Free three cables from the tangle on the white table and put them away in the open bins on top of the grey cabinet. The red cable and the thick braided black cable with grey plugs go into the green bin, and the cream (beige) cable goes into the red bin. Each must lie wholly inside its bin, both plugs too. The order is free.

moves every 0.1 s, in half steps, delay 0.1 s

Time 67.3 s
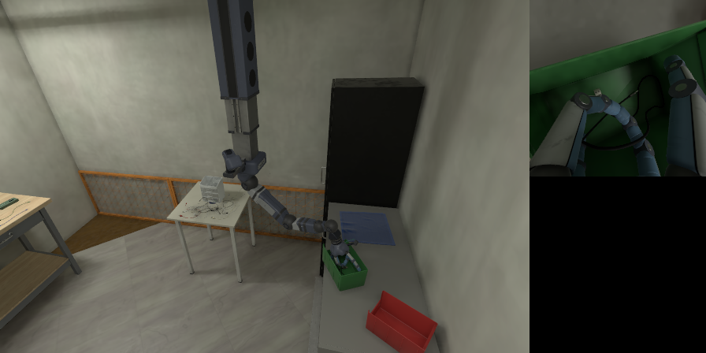C530 R596802511532592478426509433000t500494635i590500645m500503637r408500644e524765562

hold
hold
hold
hold
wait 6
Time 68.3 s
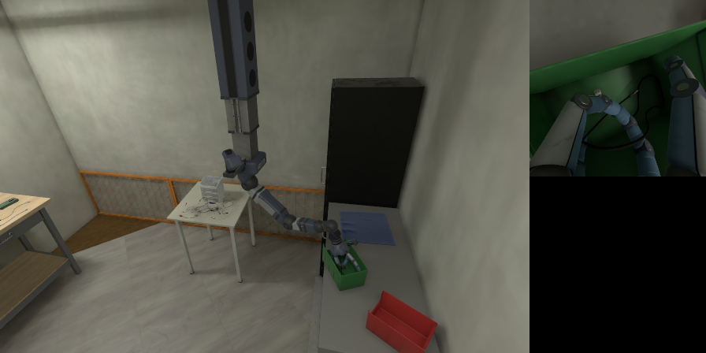C530 R596802511532592478426509433000t500494635i590500645m500503637r411500645e524765562

hold
hold
hold
hold
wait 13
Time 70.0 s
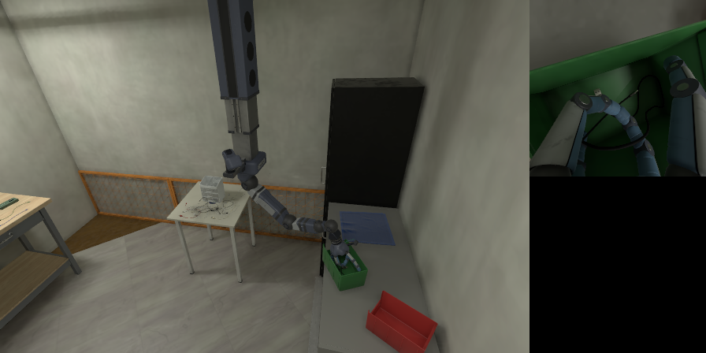C530 R596802511532592478426509433000t500494635i590500645m500503637r411500645e524765562

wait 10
Rt500515487i501500500m500476478r499500500
Rt500501499i509500496m500494494r491500496
Rt500479509i517500491m500527508r483500491
Rt500462511i517500489m500547509r478500486
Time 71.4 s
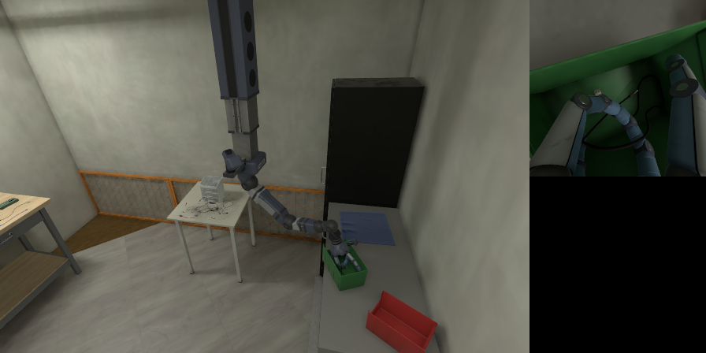C530 R596802511532592478426509433000t500493635i594500643m500504637r406500643e524765562

Rt500461510i513500491m500544509r483500488
Rm500530504r491500493
Rt500489501i505500496r496500496
Rt500496500r498500498
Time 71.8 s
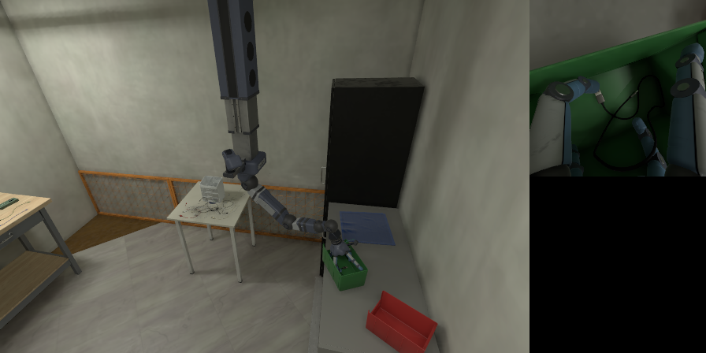C530 R596802511532592478426509433079t500453646i607500636m500548647r387500631e524765562

Rr498500498
Ri504500497r496500496
Rt500498500i504500496
Ri504500496m500501499
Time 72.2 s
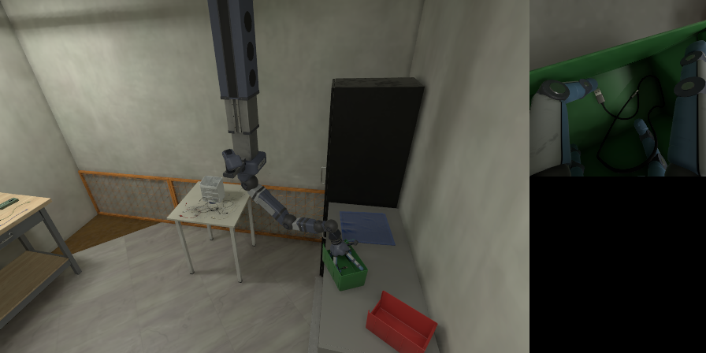C530 R596802511532592478426509433084t500450646i611500633m500550647r388500631e524765562

Rt500499500i503500497m500502499
R500498500497498497500
R499494501494498495500
R499496504493498496500i501500499
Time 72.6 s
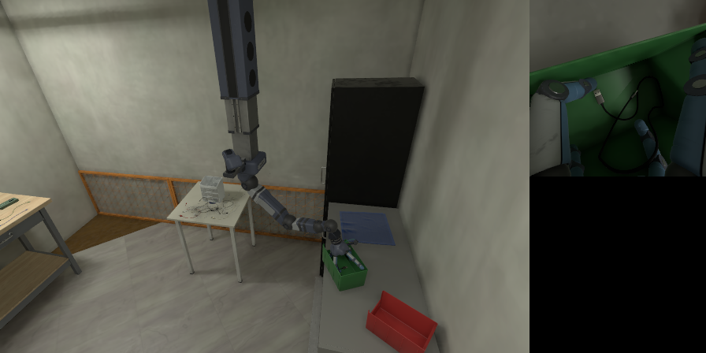C530 R596802511533591477427509433086t500449646i614500630m500551646r388500631e523766562

R500496503494498497500
R501496501494498497500m500500501
R501496501494498497500
R501496501494498497500m500499500
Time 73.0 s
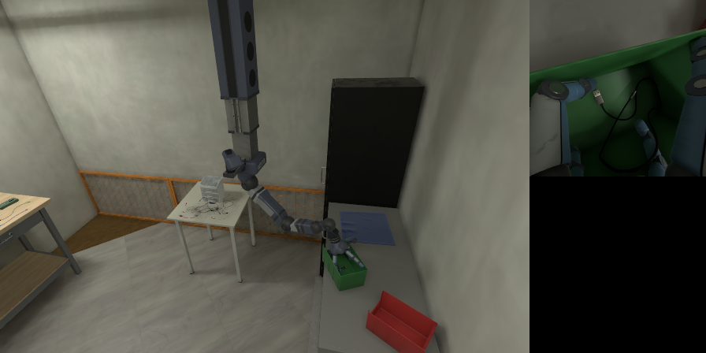C530 R596801512535589473428507431087t500449646i614500629m500552646r388500631e521768562

R501498501494498497500m500499500
R500498503496496499500
R499500504496496499500
R500500503497498500500
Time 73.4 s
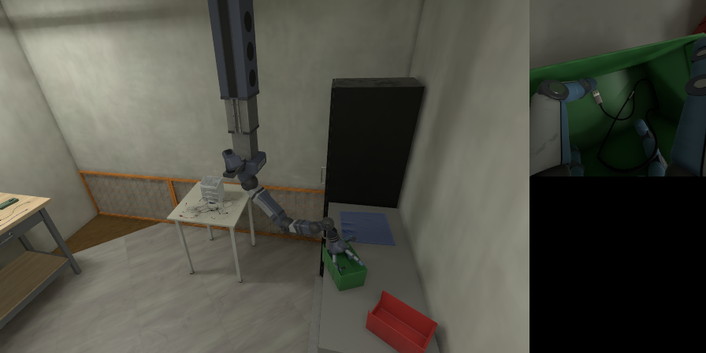C530 R596800512537588470430506429086t500449646i615500629m500551647r388500631e520769561

R499502501
R499500501499500501500
R497502503497498503500e501494490
Re501492490
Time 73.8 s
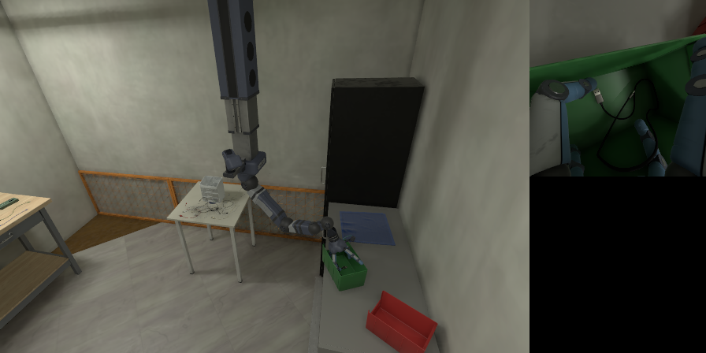C530 R595800513537588469430504429086t500449646i615500629m500551647r388500631e519769561

hold
R499500501500498500500
R497500503499498501500
R497500503497498503500
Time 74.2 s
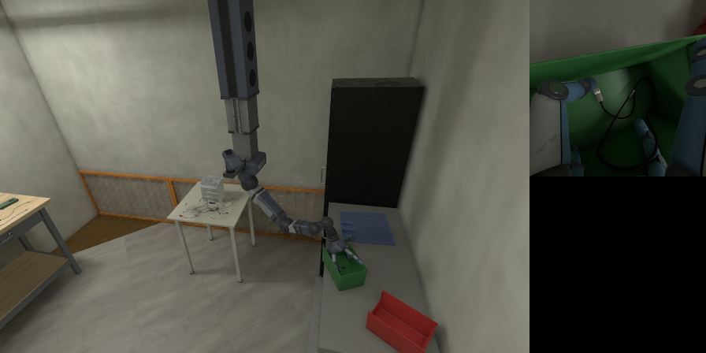C530 R595800513536588468431503428086t500449646i615500629m500551647r388500631e519769560

R497500503497496503500
hold
R499502501
Re501494496
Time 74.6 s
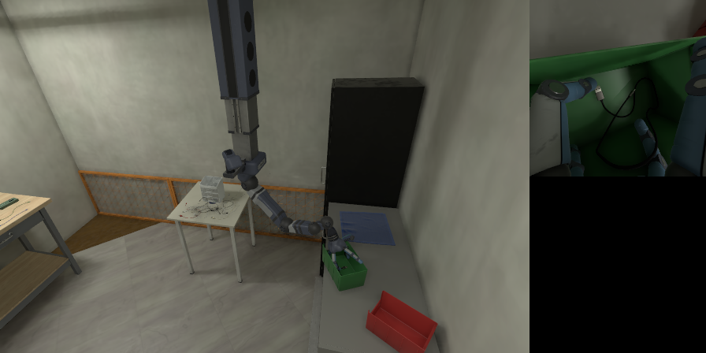C530 R594800514536588468432500426086t500449646i615500629m500551647r388500631e519769560

hold
hold
hold
hold
hold
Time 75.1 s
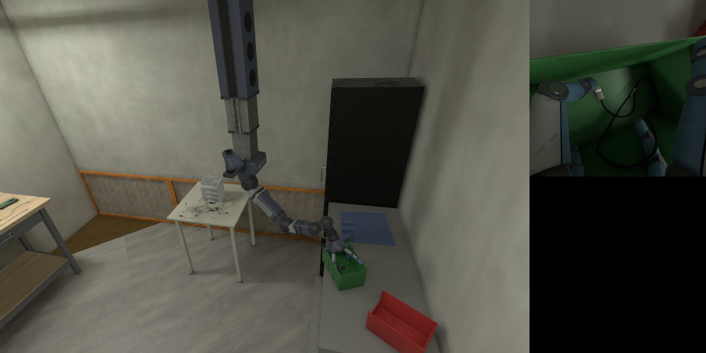C530 R594800514536588468432500426086t500449646i615500629m500551647r388500631e519768559

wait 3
R500498500
R500490500e501488499
R500476500e501474499
R500460500e501464501
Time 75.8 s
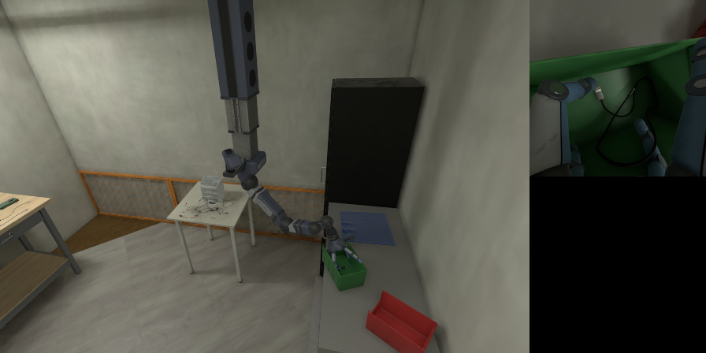C530 R594799514536588468432501427086t500449646i615500629m500551647r388500631e519767559

R499452501e502458504
R499444501e503460508
R499446499e502460507
R499454501e501456501
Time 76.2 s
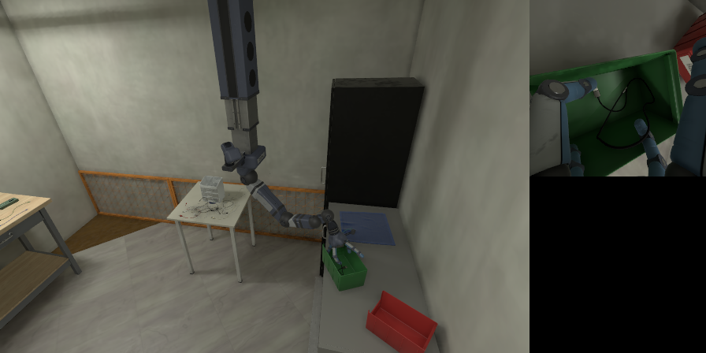C530 R594788513535588467432500427086t500449646i615500629m500551647r388500631e520759560

R499456501e500454497
R499454501e500454497
R499454499e500454497
R500458500e500452494
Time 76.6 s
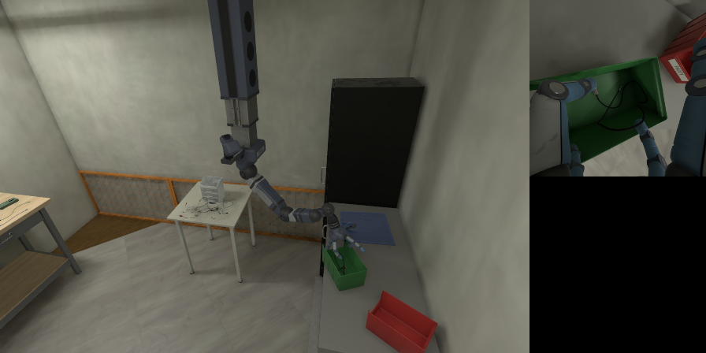C530 R594777513535588467432500427086t500449646i615500629m500551647r388500631e520749560

R499468501e498450490
R499480501e498464490
R499494499e500486494
Re501498499
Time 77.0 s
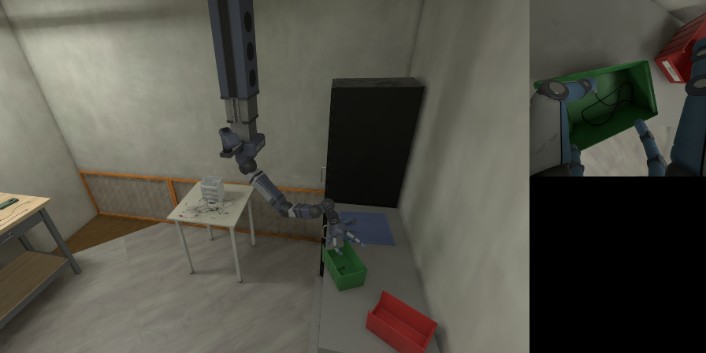C530 R594772514536588468432500427086t500449646i615500629m500551647r388500631e519740559

hold
hold
hold
R499496499499498501500t500503500m500497500r498500498
R498490496496496502500t500507500m500493500
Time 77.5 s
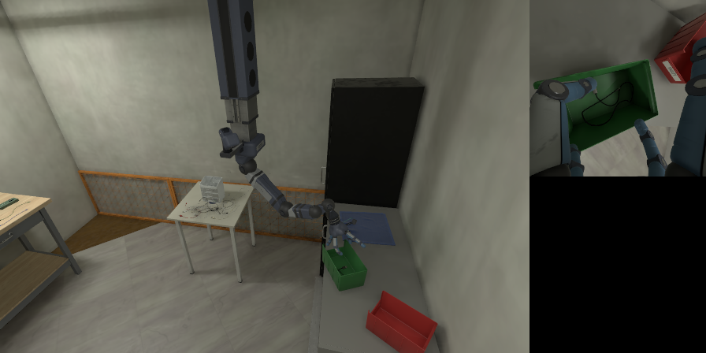C530 R594772514536588468432501426086t500449646i615500629m500551647r388500631e519739559

R495482493493494505500t500510496m500490496e502504504
R490476493491490508500t500511493m500488492r497500497e502508510
R486472498489484509500t500511489m500488489
R483468498491482510500t500511489m500489489
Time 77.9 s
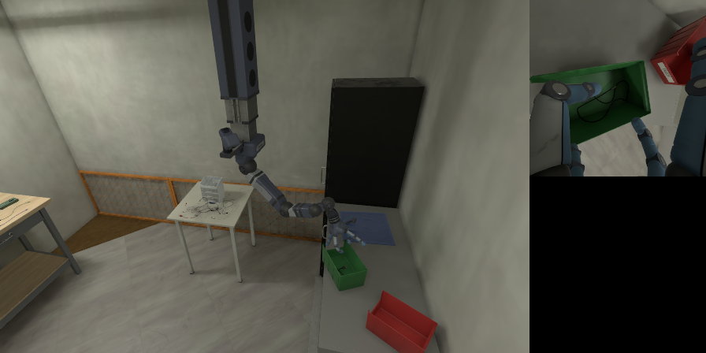C530 R593768512534587465436495423066t500459643i615500629m500541643r389500632e520740560

R479468505492478509500t500510493m500490493
R478468513493476510500t500507497m500490497
R478472518495474509500m500493499
R484472521497474506500t500503500m500494500
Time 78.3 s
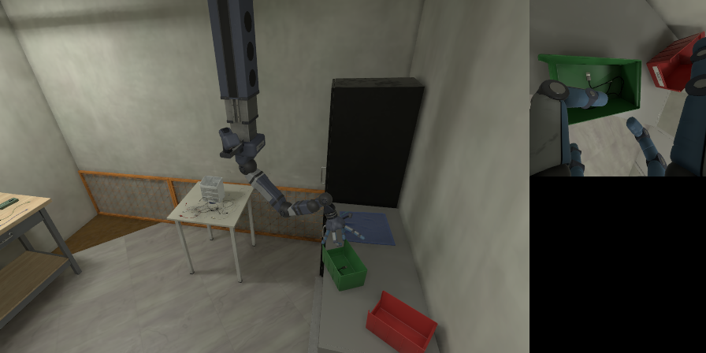C530 R589762514534588466450486415040t500472633i615500629m500528633r389500632e519743563

R486480525499476504500t500503500m500494500
R488484522500478503500t500505500
R491490516501484501500t500503499m500498499
R496494510500490500500t500506497i497500503m500492495r498500499
